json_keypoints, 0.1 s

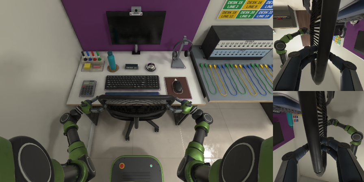R 480 -207 864, 17 99 2, -98 17 -14, 14, tips 0 -20 145, 12 11 145, -12 10 145. L 480 207 864, 16 -99 2, 98 16 14, 14, tips 0 23 145, 12 -9 146, -12 -8 146. Base. Head 0 57. Camera 111 0 1599, 54 0 -84, 0 -100 0
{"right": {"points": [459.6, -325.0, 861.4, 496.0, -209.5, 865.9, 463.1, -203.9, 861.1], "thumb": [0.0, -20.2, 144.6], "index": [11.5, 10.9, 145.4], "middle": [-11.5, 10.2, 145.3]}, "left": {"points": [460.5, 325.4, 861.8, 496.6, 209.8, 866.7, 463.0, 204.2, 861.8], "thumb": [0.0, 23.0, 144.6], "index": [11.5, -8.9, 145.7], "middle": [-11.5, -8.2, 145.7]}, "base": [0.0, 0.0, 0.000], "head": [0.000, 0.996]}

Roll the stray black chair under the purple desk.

{"right": {"points": [454.9, -323.6, 861.3, 485.8, -207.2, 865.0, 465.9, -203.7, 862.1], "thumb": [0.0, -3.2, 137.9], "index": [11.5, -8.6, 135.9], "middle": [-11.5, -8.4, 136.6]}, "left": {"points": [454.0, 326.1, 862.3, 484.4, 209.6, 866.5, 464.8, 206.1, 863.6], "thumb": [0.0, 3.0, 137.3], "index": [11.5, 8.6, 137.2], "middle": [-11.5, 8.4, 138.3]}, "base": [2.0, 0.1, 0.000], "head": [0.001, 0.996]}
